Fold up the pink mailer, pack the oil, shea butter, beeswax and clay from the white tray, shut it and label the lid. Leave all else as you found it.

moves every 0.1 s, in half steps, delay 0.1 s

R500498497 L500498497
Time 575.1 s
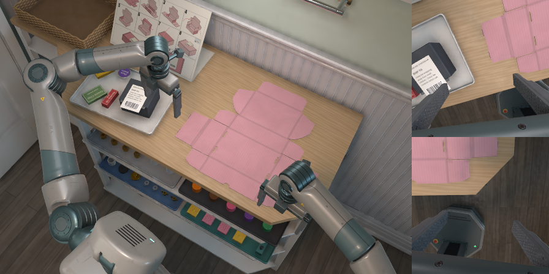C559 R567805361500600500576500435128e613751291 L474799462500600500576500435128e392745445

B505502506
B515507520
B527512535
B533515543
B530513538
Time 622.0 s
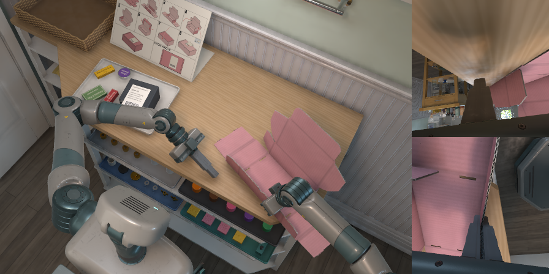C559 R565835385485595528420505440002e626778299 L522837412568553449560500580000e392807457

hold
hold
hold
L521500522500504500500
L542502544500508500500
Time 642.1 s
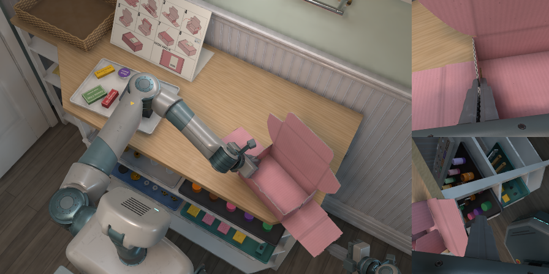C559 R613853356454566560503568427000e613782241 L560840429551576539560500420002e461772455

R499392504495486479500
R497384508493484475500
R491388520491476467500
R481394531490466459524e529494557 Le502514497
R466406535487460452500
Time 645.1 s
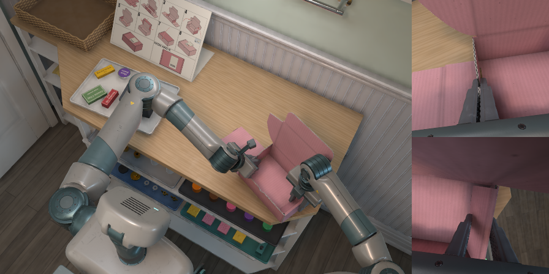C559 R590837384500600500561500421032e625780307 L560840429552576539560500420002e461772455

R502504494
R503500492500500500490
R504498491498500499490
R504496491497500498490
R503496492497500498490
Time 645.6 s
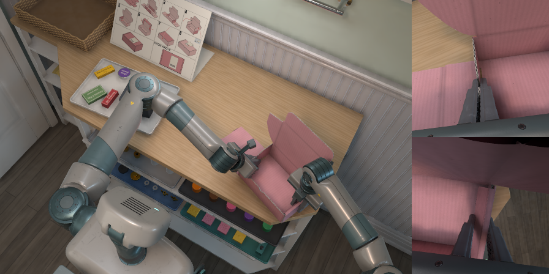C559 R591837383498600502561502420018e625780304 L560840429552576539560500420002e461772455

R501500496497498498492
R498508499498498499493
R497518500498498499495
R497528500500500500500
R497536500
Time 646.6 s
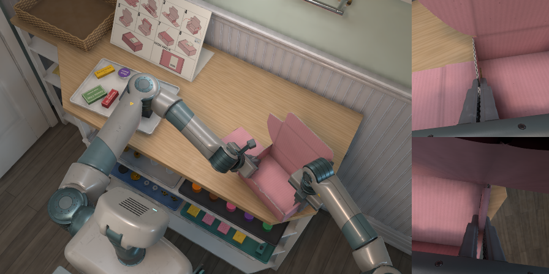C559 R592838382500600500560500420009e625781305 L560840429552576539560500420002e461772455

hold
R499518502 L498510499498500499524
R499504502 L498494496
R499500502 L485458487
L466414476
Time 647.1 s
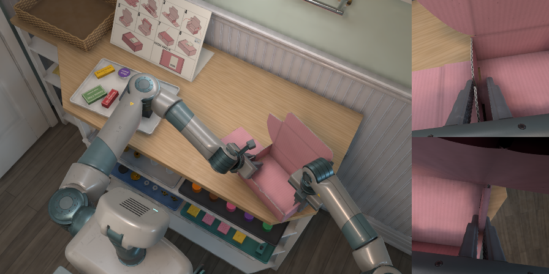C559 R592838382500600500561500420009e625781305 L560839428552577538560499420026e461772455

L449378462
L441374462497500500493
R497498498 L447408499473498501500
R500496503499498502500 L455446544445496498493
R509496528500490503500 L461474580422494497500
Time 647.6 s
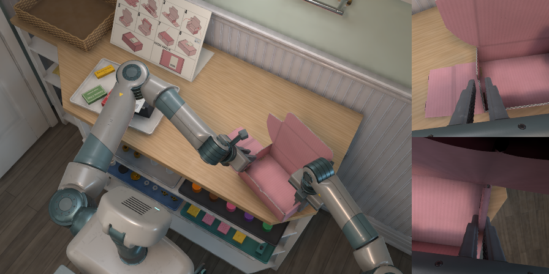C559 R592838382499600500561500421009e625780305 L550818425551581530561490422012e449759458

R519496560500482503500 L465482595412494493495
R529496581503474502500 L467480599411494492500
R534498587504472501500 L467476599412494490495
R535498586504470501500 L463478596418494492500
R534498587504472501500 L449484594426496490500
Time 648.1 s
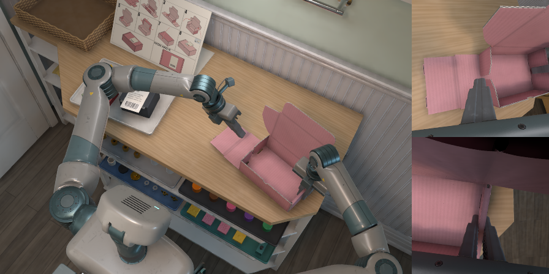C559 R598837397497600500573502432009e623781316 L543814446554582480563445446000e423774464

R534498587504470501500e480494574 L420506590448498491500
R532498583504472501500 L392528588470498491500e407560496
R523500558507480505500 L380550582487500494500e395550490
R514502529509490509500 L386568572495500494500e409546488
R507504507512498514500 L424602547e439558487
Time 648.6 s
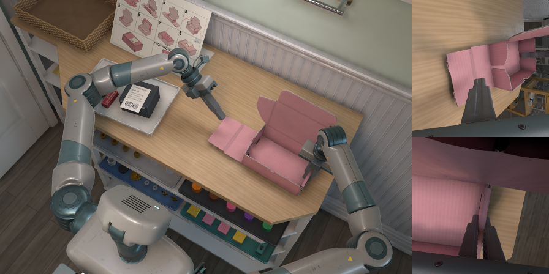C559 R604837412494600502584506446009e620780326 L523820464559571462560430462000e404786463

R504506498511500515500 L469626517e474564489
L524606480
L560558459
R500508497495500494500 L564500457505500506500
R498512499490500486500 L547464467510500514500
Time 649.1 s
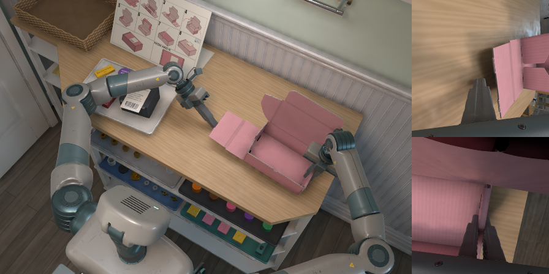C559 R604838412488599507583514447009e621782323 L526837462559571461559429462000e405795462

R496516499485500480500 L534434475514500522500
R496518499483500479500 L532424476516500526500
R496518499489500485500 L527440482513500519500
L516466491509498511500
L504488498
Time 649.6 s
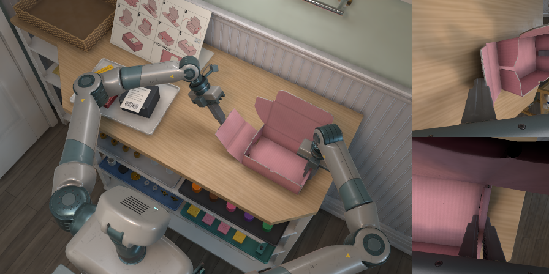C559 R604838412500600499584500446009e619779330 L532826458549581468568442456000e416782464

R500518497497500498500
hold
hold
hold
L515478489508500513524
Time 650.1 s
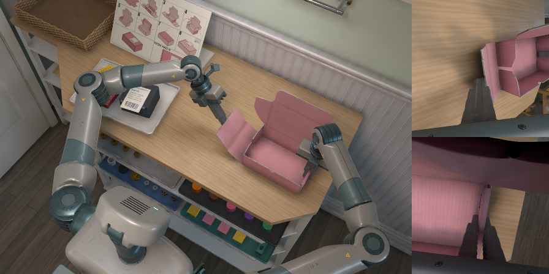C559 R604838412501600499584499446009e619779330 L532825458549582469569442456000e416782464

L528456478516498526540
L544442468524498536536
L552446463526498540528
L559458461526500543500e648402466
L563468459526500543514
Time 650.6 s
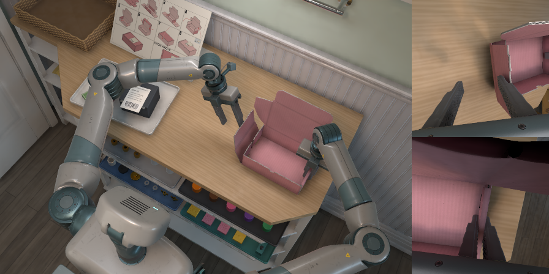C559 R604838412501600499584499446009e619779330 L540816452529594482580466450068e437766462

L566482458526500540500
L563494459525500537500
L558510462520500531500
L550522467517500524500
L537532475510500514500
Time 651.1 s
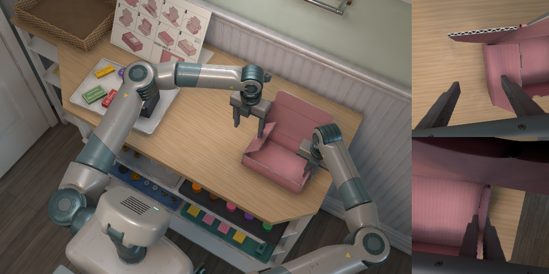C559 R604838412500600499584499446009e619779330 L552816445503600498585496447081e466755450

L527540482
L519544487
L518544488500502500495
L514538490
L509536494500500500483
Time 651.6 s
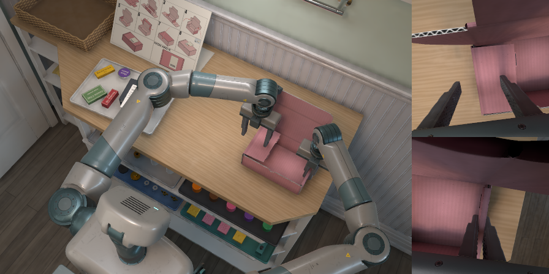C559 R604838412501600499584499446009e619779330 L557824441500600500584500446076e473758447

L506536495
L506536495500500500486
L506536495
L505536496500500500490
L501536498
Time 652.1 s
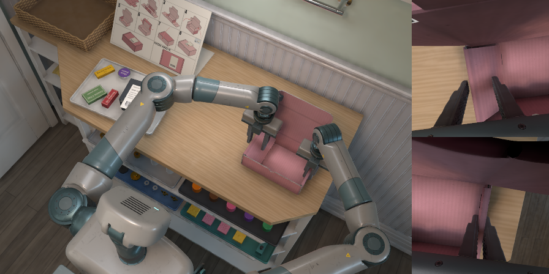C559 R604838412501600499584499446009e619779330 L559831440500600500584500446037e474762447

L499540502498500499495
L497542500
L500542500
L498532499
L497518500500500500482
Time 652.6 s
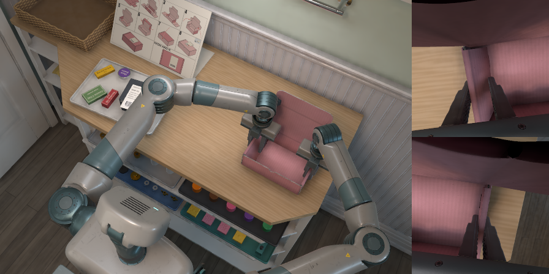C559 R604838412501600499584499446009e619779330 L559837441500600500584500446032e474766448

L493506503
R497518498 L492502504500500500490
L491500506502500501490
L491500506502500501490
L492500504502500501490
